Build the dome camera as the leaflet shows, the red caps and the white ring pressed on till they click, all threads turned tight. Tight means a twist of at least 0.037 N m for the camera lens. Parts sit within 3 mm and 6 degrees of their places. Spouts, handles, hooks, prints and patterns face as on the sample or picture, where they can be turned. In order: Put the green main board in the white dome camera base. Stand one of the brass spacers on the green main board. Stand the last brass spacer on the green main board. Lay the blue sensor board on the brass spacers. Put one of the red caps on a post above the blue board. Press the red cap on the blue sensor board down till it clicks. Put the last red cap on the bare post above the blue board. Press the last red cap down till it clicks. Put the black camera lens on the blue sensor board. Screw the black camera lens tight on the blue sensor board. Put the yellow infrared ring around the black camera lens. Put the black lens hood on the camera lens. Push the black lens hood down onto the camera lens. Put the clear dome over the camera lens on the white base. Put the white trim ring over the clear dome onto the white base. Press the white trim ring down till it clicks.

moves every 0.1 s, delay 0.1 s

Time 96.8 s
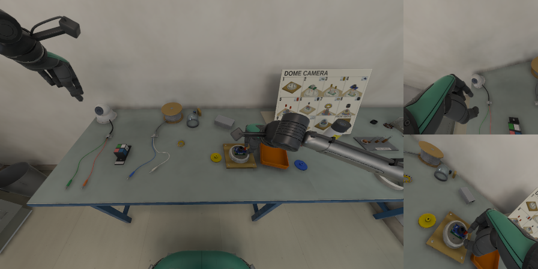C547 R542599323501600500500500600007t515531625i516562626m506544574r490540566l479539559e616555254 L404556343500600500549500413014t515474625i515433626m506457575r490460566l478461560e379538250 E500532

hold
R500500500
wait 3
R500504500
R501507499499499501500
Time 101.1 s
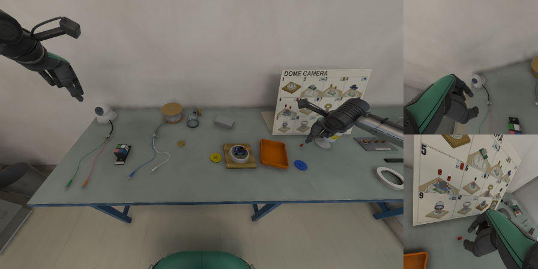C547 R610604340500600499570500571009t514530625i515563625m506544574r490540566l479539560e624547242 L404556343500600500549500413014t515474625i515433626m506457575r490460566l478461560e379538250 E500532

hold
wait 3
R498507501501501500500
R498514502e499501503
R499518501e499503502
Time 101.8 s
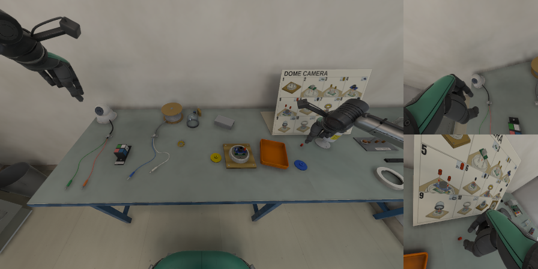C547 R610607340500600500571500571009t514530625i515563625m506544574r490540566l479539560e623547243 L404556343500600500549500413014t515474625i515433626m506457575r490460566l478461560e379538251 E500532

R500516501e498504503
R499515500500500501500
R500510500
R500506499
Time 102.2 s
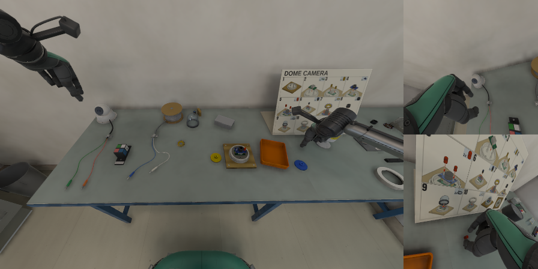C547 R609613340499600500571500571009t514530625i515563625m506544574r490540566l479539560e623549244 L404556343500600500549500413014t515474625i515433626m506457575r490460566l478461560e379538250 E500532

R500502500
hold
hold
Rt501500500
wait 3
R501500499500500499500
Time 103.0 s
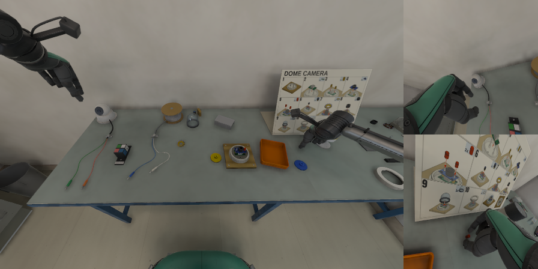C547 R609614340499600500571500571009t515530625i515563625m506544574r490540566l479539560e623549244 L404556343500600500549500413014t515474625i515433626m506457575r490460566l478461560e379538250 E500532

hold
hold
hold
R500500500499500500500t499505500i500495500
hold
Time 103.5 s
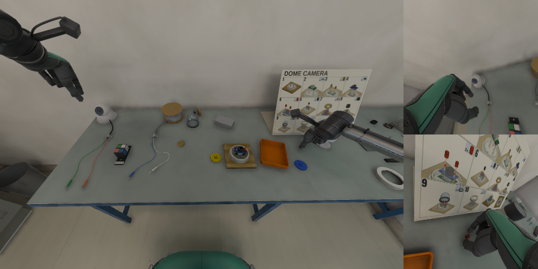C547 R610614340500600500571500571008t516531625i515563626m506544574r490540566l479539560e623549244 L404556343500600500549500413014t515474625i515433626m506457575r490460566l478461560e379538250 E500532

Rt499505500i500495500
Rt500505500i501494500
Rt500505500
Rt500505500i501494500
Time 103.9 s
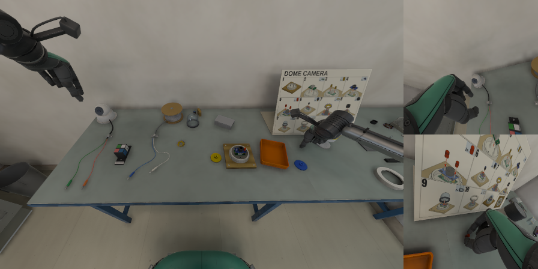C547 R610614340500600500571500571000t515536625i516557626m506544574r490540566l479539560e623549244 L404556343500600500549500413014t515474625i515433626m506457575r490460566l478461560e379538250 E500532

Rt500502499i500496499
Rm500500499r500500499l500500499
Rm500500498
Rr500501498l500500498
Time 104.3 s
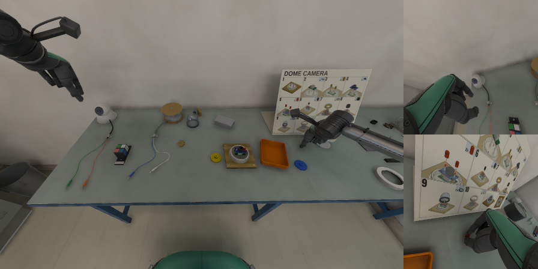C547 R610614340500600500571500571000t515536625i516556626m506544573r490540565l479539559e623549244 L404556343500600500549500413014t515474625i515433626m506457575r490460566l478461560e379538250 E500532

hold
hold
R499491499
R496481499500498500500
R483475497500495500500
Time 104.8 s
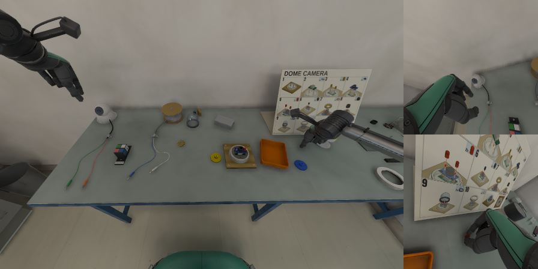C547 R609612340500600499571500571000t515536624i516556626m506544572r490541564l478539558e623548243 L404556343500600500549500413014t515474625i515433626m506457575r490460566l478461560e379538250 E500532

R468476494500491500500
R457480492500488500500
R452486492500486500500
R449490491500485500500
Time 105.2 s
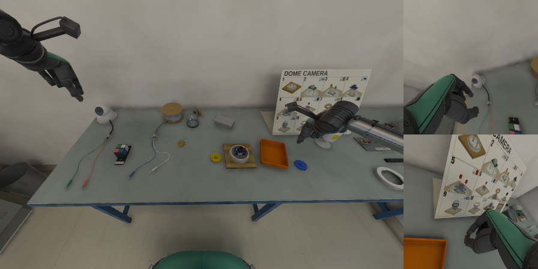C547 R595603337500600500559500580000t515536624i516556626m506544572r490541564l478539558e623547244 L404556343500600500549500413014t515474625i515433626m506457575r490460566l478461560e379538251 E500532

R449491491500484500500
R449491491500483501500
R449491491500483501500e494504512
R449491491500483500500
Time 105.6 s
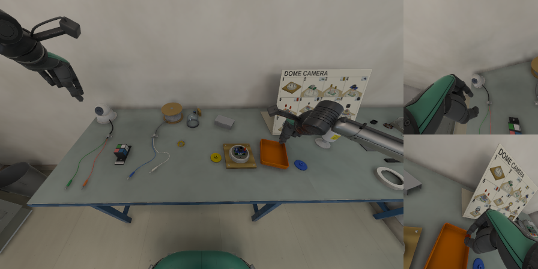C547 R573599333500600500538500592000t515536624i516556626m506544572r490541564l478539558e621550248 L404556343500600500549500413014t515474625i515433626m506457575r490460566l478461560e379538250 E500532

R449491491500483500500
R449492491500484500500
R450494491499485500500
R452498491499487501500
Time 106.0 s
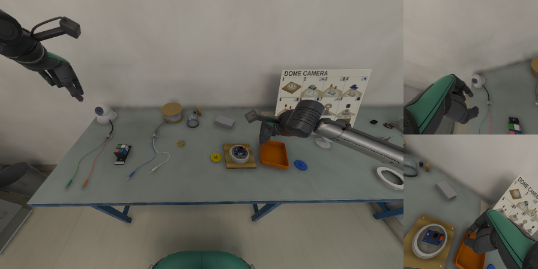C547 R550595329501600500515500599000t515536624i516556626m506544572r490541564l478539558e615554256 L404556343500600500549500413014t515474625i515433626m506457575r490460566l478461560e379538250 E500532

R456503492500490501500e483510520
R470509495501493500500
R485512498500496500500
R495508499
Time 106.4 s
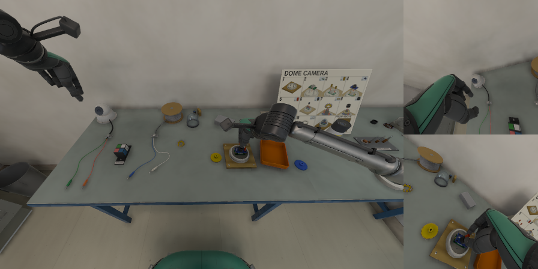C547 R535597326501600500501500600000t515536624i516556626m506544572r490541564l479539558e610558262 L405556342500600500549500413014t515474625i515433626m506457575r490460566l478461560e379538250 E500532

R499503499500499501500
hold
R501500500500500500500
hold
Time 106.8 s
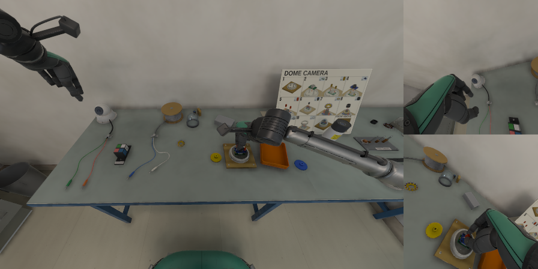C547 R534599326500600500500500600000t515536624i516556626m506544572r490541564l478539558e610558261 L404555342500600500549500413014t515474625i515433626m506457575r490460566l478461560e379538250 E500532

hold
hold
R500500500501500500500
R501503500502500501500
R501504499502500502500
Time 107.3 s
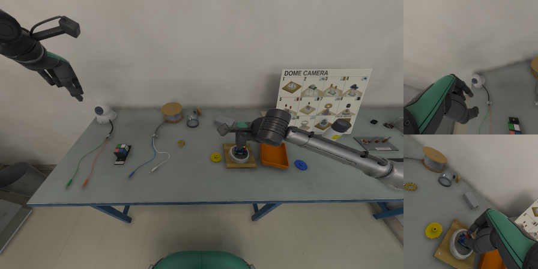C547 R534599327499600501500499600000t515536624i516556626m506544572r490541564l478539558e610558261 L404555342500600500549500413014t515474625i515433626m506457575r490460566l478461560e379538250 E500532

R500503499
R500502500
R500502500
R500502500
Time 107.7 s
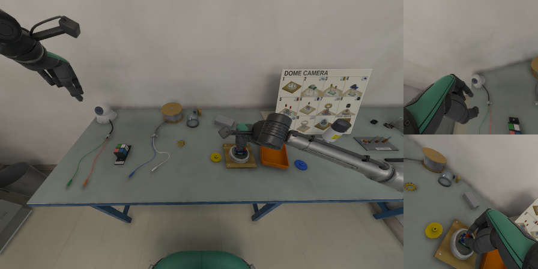C547 R534601327498600502500498600000t515536624i516556626m506544572r490541564l478539558e611559260 L404555342500600500549500413014t515474625i515433626m506457575r490460566l478461560e379538250 E500532

R500502500
R500503500
R500503500
R500503500
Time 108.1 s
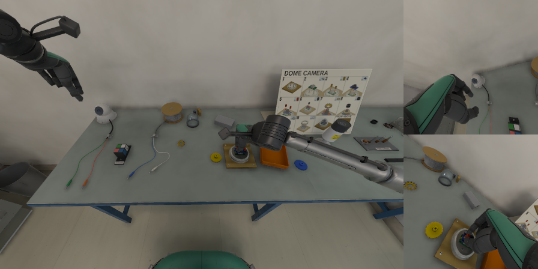C547 R534602327498600502500498600000t515536624i516556626m506544572r490541564l478539558e611559260 L404555342500600500549500413014t515474625i515433626m506457575r490460566l478461560e379538250 E500532

R500503500
R500503499
R500502499
R500501500
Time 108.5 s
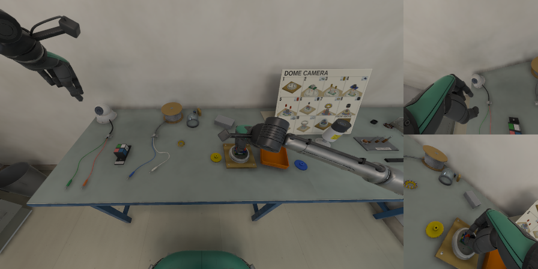C547 R534603326498600502500498600000t515536624i516556626m506544572r490541564l479539558e611560259 L404555342500600500549500413014t515474625i515433626m506457575r490460566l478461560e379538250 E500532

R500501500
R500501500
R500501500
hold
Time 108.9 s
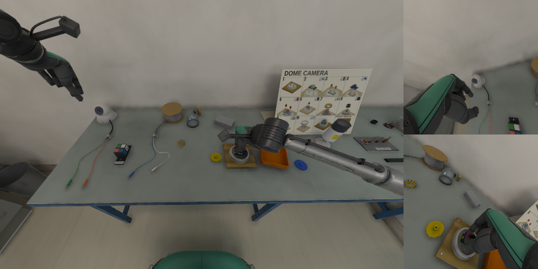C547 R534604327498600502500498600000t515536624i516556626m506544572r490541564l478539558e611560259 L404555342500600500549500413014t515474625i515433626m506457575r490460566l478461560e379538251 E500532

R500500500
hold
hold
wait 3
R500499500t501502500i500499500
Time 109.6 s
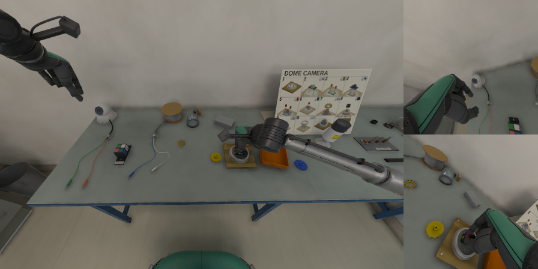C547 R534604327498600502500498600000t515536624i516556626m506544572r490541564l478539558e611560259 L404555342500600500549500413014t515474625i515433626m506457575r490460566l478461560e379538250 E500532

Rt500501500
Rt500499500i500501500
R500498500t500498500i500501500
R500494500t500498500i500502500
R500490499t500497500i500503500
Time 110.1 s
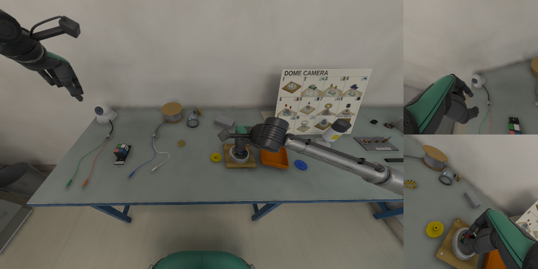C547 R534603327498600502500498600001t515535625i516557626m506544572r490541564l478539558e610559260 L404555342500600500549500413014t515474625i515433626m506457575r490460566l478461560e379538250 E500532

R501489496499500499500t500496500i499506500m500500501r500500501l500500501
R501490492t500498500
R501495490499500499500r500500502
R501500490i500501499m500500501l501500501
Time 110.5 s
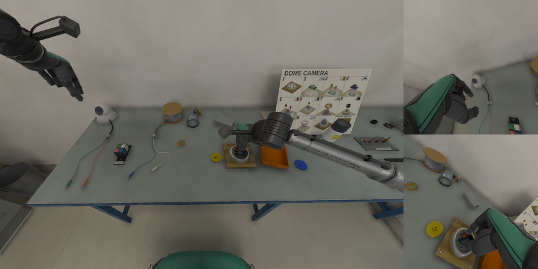C547 R535599324499600501500499600007t514531625i515562626m506544573r490541565l478539558e611558259 L404555342500600500549500413014t515474625i515433626m506457575r490460566l478461560e379538250 E500532

hold
hold
R500500500
hold
hold
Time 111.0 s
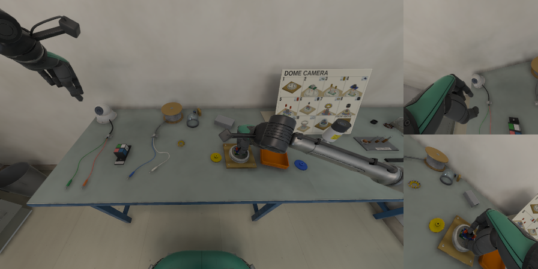C547 R535599322500600501500499600007t515531625i515562625m506544574r490541566l479539559e612558259 L404555342500600500549500413014t515474625i515433626m506457575r490460566l478461560e379538250 E500532

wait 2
R500503499499500500500
R500507499498500499500
R500508499498500499500
R501509498498500499500
R501512497
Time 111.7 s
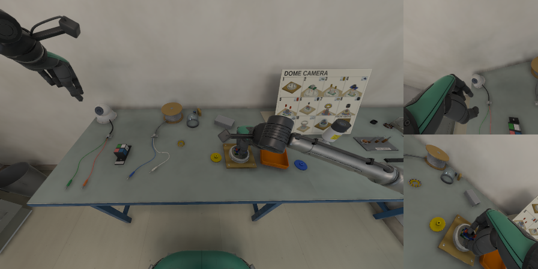C547 R535600323500600499500501600006t515531625i516560624m506544574r490541566l479539559e611559259 L405555343500600500549500413014t515474625i515433626m506457575r490460566l478461560e379538251 E500532

R501515497497500499500i499503502
R502517496496500499500
R502518496495500499500i499504502
R502519495i499505502
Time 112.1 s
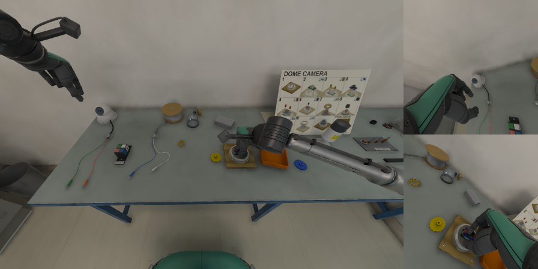C547 R535601323500600500500500600005t515531625i516559625m506544574r490541566l479539559e611559260 L405556343500600500549500413014t515474625i515433626m506457575r490460566l478461560e379538251 E500532

Ri499506502
R502514496497500499500
R501509497498500500500i499507502
R501503499498500500500i499507502
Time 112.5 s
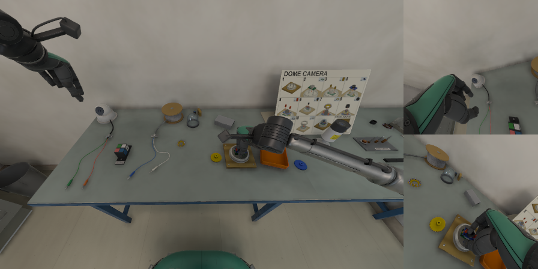C547 R535601323500600500500500600006t515531625i516560625m506544574r490541566l479539559e611559259 L405556343500600500549500413014t515474625i515433626m506457575r490460566l478461560e379538251 E500532

R501498501499500500500
R500497501
Ri499504501
Ri500498499
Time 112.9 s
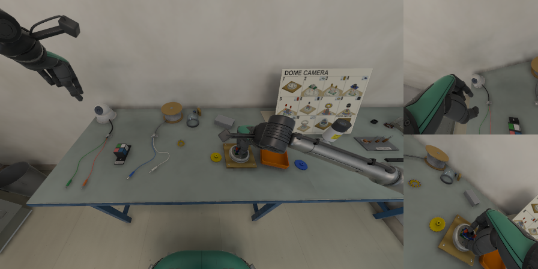C547 R535599322500600500500500600009t515531625i515566627m506544574r490541566l479539559e611559259 L404555342500600500549500413014t515474625i515433626m506457575r490460566l478461560e379538250 E500532

Ri500496499
R501498500t500499500
R503490502500501500500t500493499i500504499
R508481504500502500500t500491500i500507500
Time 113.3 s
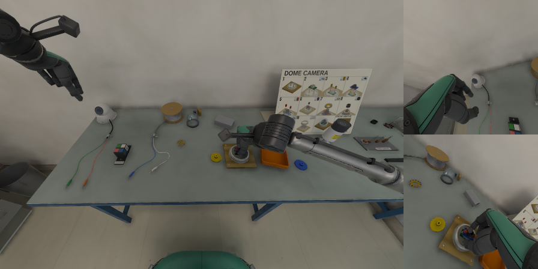C547 R535599322500600499500501600007t515531625i515563626m506544574r490541566l479539559e611558259 L404555342500600500549500413014t515474625i515433626m506457575r490460566l478461560e379538250 E500532

R520475510500505500500i500507500
R532473517500508500500e511482495
R541476522500510500500e512481492
R545480524500511500500
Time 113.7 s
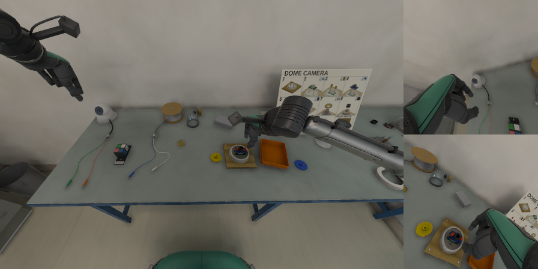C547 R545588328500600500509500600019t514523625i515570626m506544574r490541566l479539559e615552257 L404555342500600500549500413014t515474625i515433626m506457575r490460566l478461560e379538250 E500532

R546482525500511500500
R545482525501512500500
R545483525501512500500
R546483525500512500500
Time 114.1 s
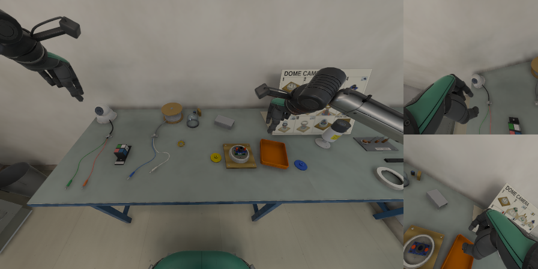C547 R565581339500600500526500597020t514523625i515570626m506544574r490541566l479539559e618548255 L404556343500600500549500413014t515474625i515433626m506457575r490460566l478461560e379538250 E500532

R546482525500512499500
R545483525500512499500
R543483524501510500500e498492507
R540485522501508500500e498492506
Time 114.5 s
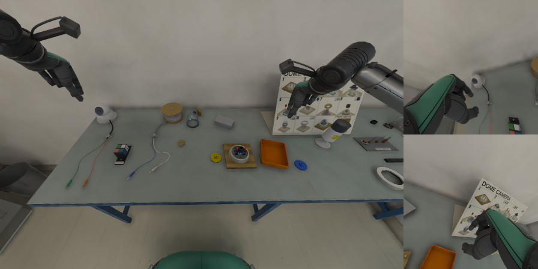C547 R584573350500600499543501590020t514523625i515570626m506544574r490541566l479539559e617545257 L404556343500600500549500413014t515474625i515433626m506457575r490460566l478461560e379538250 E500532

R531488516501506499500
R520492510500504499500
R510497505
hold
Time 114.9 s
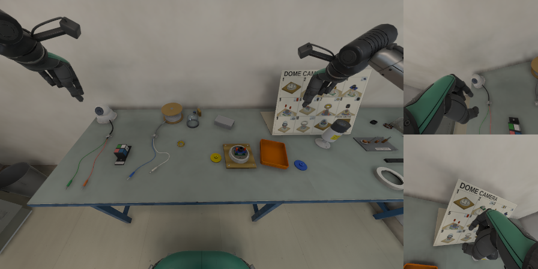C547 R596569357500600500550500587020t514523625i515570626m506544574r490541566l479539559e616544259 L404556343500600500549500413014t515474625i515433626m506457575r490460566l478461560e379538251 E500532

hold
hold
hold
B501494500
B502485500
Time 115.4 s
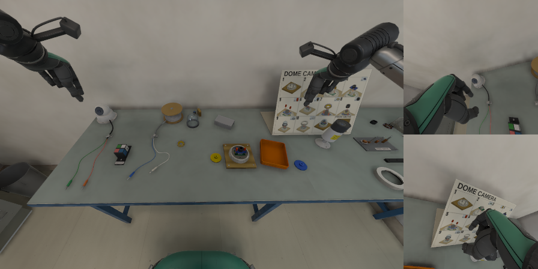C547 R596569357500600500549500587020t514523625i515570626m506544574r490541566l479539559e617544259 L405556343500600500549500413014t515474625i515433626m506457575r490460566l478461560e380538251 E500532

B503474500
B504464500
R503501500 B505454500
B505446501
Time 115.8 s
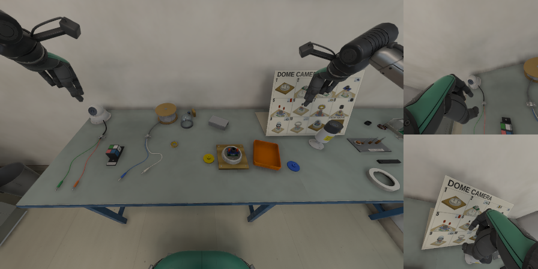C547 R596569357501600500549500587020t514523625i515570626m506544574r490541566l479539559e619544260 L405556343500600500549500413014t515474625i515433626m506457575r490460566l478461560e382538251 E500532

B506441501
B507437500
B507434500
B507433501
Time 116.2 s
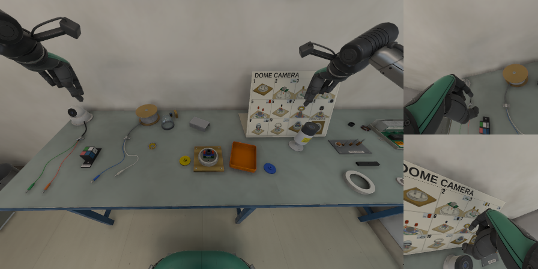C547 R596569357500600500549500587020t514523625i515570626m506544574r490541566l479539559e620544260 L405556343500600500549500413014t515474625i515433626m506457575r490460566l478461560e383538251 E500532

B507435501
B507438500
B506442500
B505448500
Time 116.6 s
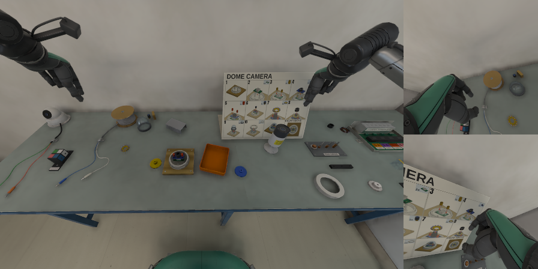C547 R596569357500600500549500587020t514523625i515570626m506544574r490541566l479539559e619544260 L404556343500600500549500413014t515474625i515433626m506457575r490460566l478461560e382538251 E500532

B504456500
B504466500
B503476500
B502487500
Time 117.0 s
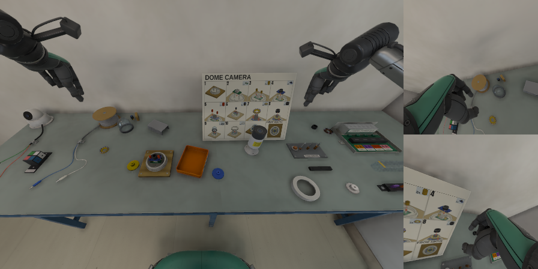C547 R596569357500600500549500587020t514523625i515570626m506544574r490541566l479539559e616544260 L404555343499600500549500413014t515474625i515433626m506457575r490460566l478461560e379538251 E500532

hold
hold
hold
hold
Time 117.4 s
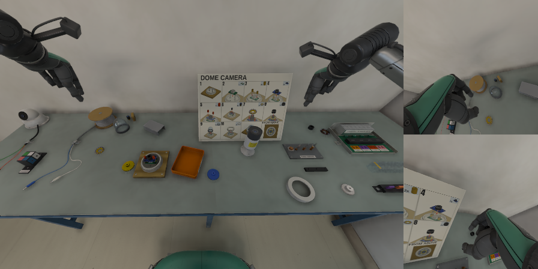C547 R596569357500600500549500587020t514523625i515570626m506544574r490541566l479539559e616544259 L405556343500600500550500413014t515474625i515433626m506457575r490460566l478461560e379538250 E500532

hold
hold
hold
hold
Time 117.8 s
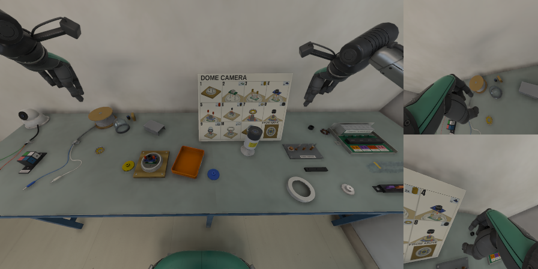C547 R596569357500600500549500587020t514523625i515570626m506544574r490541566l479539559e616544259 L404556343500600500549500413014t515474625i515433626m506457575r490460566l478461560e379538250 E500532

Lt500501500i500498500
Lt500508501i500489501m499499509
Lt500521502i502477502m498490530
Lt500532500i506469500m498462547
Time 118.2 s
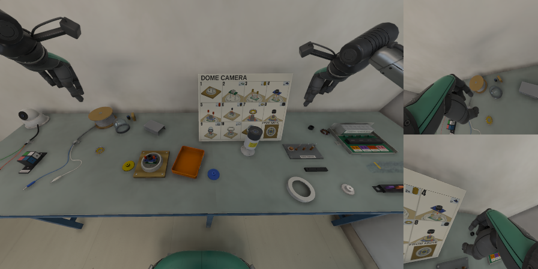C547 R596569357500600500549500587020t514523625i515570626m506544574r490541566l479539559e616544259 L404556343500600500549500413021t514478625i515427626m506457580r490460566l478461560e379538250 E500532

Lt501531497i505475498m499447540
Li506483497m502449521
Lm503469504
Lt500503499i503496499m502486499
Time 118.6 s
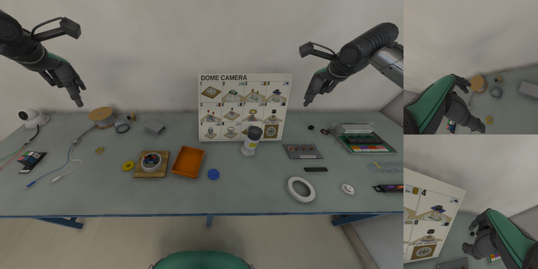C547 R596569357500600500549500587020t514523625i515570626m506544574r490541566l479539559e616544259 L404556343500600500549500413096t515511623i522396625m505402626r490460566l478461560e379538250 E500532

hold
hold
L500506506t500492502i500503501m500503500
L500515512t500486501i500509501m500509500
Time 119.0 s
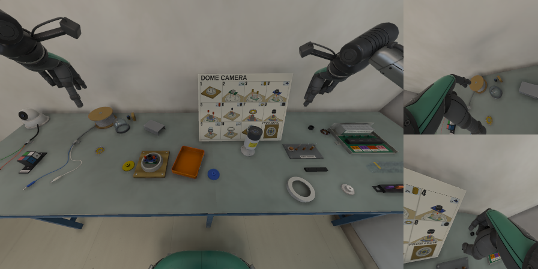C547 R596569357500600500549500587020t514523625i515570626m506544574r490541566l479539559e616544259 L404556343500600500550500413096t515512623i524394624m507394625r490460566l478461560e379538251 E500532

L500525520t500484501i500511501m500513500
L501531527t500488500i500512500m500512500
L501535531t500489500i500511500m500512500
L501537532t500487500i500511500m500512500
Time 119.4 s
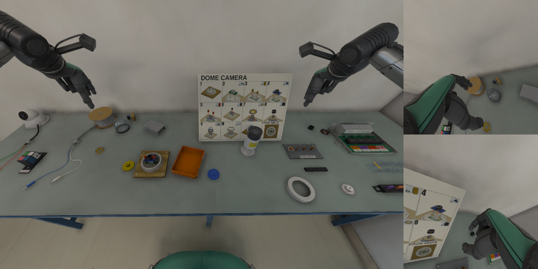C547 R596569357500600500549500587020t514523625i515570626m506544574r490541566l479539559e616544259 L405567353500600499549500413072t515495624i524408626m506408625r490460566l478461560e383543257 E500532

L501538532501501500500t500487500i500511500m500512500
L501538532t500489500i500511500m500512500
L501538531t500491500i500512500m500512500
L501537531t500492500i500512500m500512500
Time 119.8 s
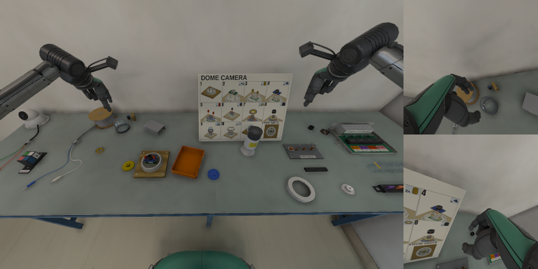C547 R596569357500600500549500587020t514523625i515570626m506544574r490541566l479539559e616544259 L405584366500600499548499413044t515481624i524422626m506423625r490460566l478461560e391549266 E500532

L500536530t500500499i500501500m500501500e522507520
L500532527t500499500i500501500m500501500r500500499l501500499
L500523520t500498500i500504500m500503500r499500500l501500500
L501515513t500499500i500504500m500502500r500500499
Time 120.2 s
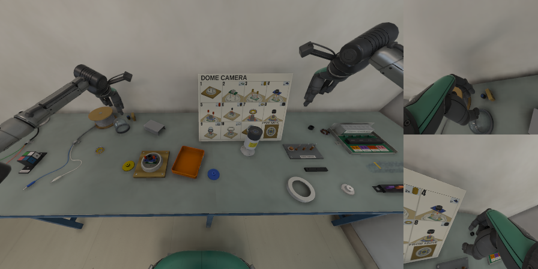C547 R596569357500600500549500587020t514523625i515570626m506544574r490541566l479539559e616544259 L405598379500600500548499412034t515477624i524427626m506428625r490460566l479461559e400552274 E500532

L500507506t500499500m500502500r500500499l500500499
L500501502500501500500i500502500r500500501l500500501
Lt500498500m500502500r500500499l500500499
Lt500499500i500501500r500500501l500500501
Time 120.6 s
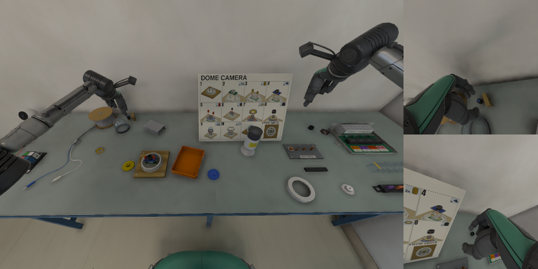C547 R596569357500600500549500587020t514523625i515570626m506544574r490541566l479539559e616544259 L405601381500600500548500412029t515476624i524432626m506431625r490460566l479461559e402552275 E500532

Lt500498500i500501500
Li500500499
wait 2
L500501500i500499500
L500502502
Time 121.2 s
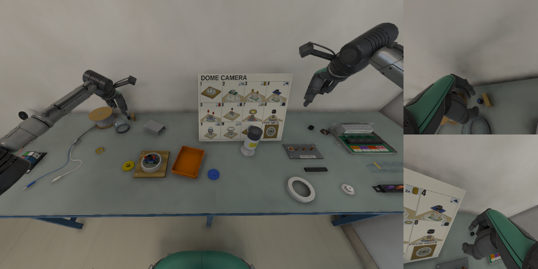C547 R596569357500600500549500587020t514523625i515570626m506544574r490541566l479539559e616544259 L405601381500600500548500412026t515474624i524433625m506433625r490460566l478461560e402552275 E500532

L499504503
L499504503
L499504502
L500504502
